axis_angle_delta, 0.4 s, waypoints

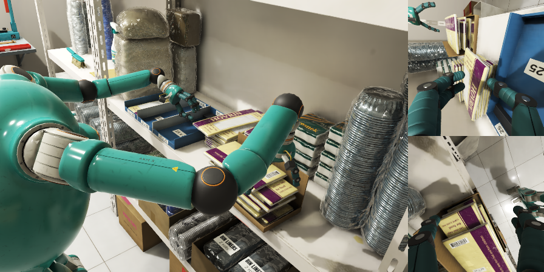R 514 -433 1009, 0 1 -100, -90 43 0, 126, tips 0 -75 145, 12 74 146, -12 74 146. L 640 102 975, 20 -87 -46, 0 47 -88, 40, tips 0 29 145, 12 -28 147, -12 -28 147. Base. Camera -99 -860 1564, 56 67 -50, 78 -62 5

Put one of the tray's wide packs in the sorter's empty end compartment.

right position: 0.0 0.0 0.0; thumb: 0.0 0.1 0.0; index: 0.0 0.0 0.1; middle: 0.0 0.0 0.0
left position: 0.9 -5.4 -0.6; rotation: 0.19 -0.07 0.98 0.1; gripper: 4.0; thumb: 0.0 0.0 0.0; index: 0.0 0.0 0.0; middle: 0.0 0.0 0.0
base: 0.0 0.0 0.0
